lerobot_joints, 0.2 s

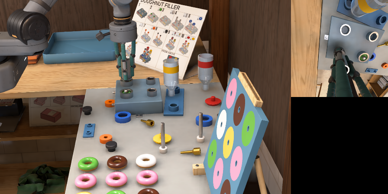R joints 7 -47 40 105 -11 41 -25, 501 220 94, 0 -1 -100, 82 -57 0, 32. Torso joints 801. Camera 553 -1496 764, 1 91 -41, 100 -3 -4
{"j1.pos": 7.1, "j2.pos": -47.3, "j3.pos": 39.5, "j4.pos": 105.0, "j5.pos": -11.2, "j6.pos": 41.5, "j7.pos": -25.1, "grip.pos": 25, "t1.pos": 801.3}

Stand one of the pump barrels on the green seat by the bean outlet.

{"j1.pos": 7.1, "j2.pos": -47.2, "j3.pos": 41.7, "j4.pos": 104.6, "j5.pos": -10.6, "j6.pos": 39.7, "j7.pos": -24.8, "grip.pos": 23, "t1.pos": 800.8}
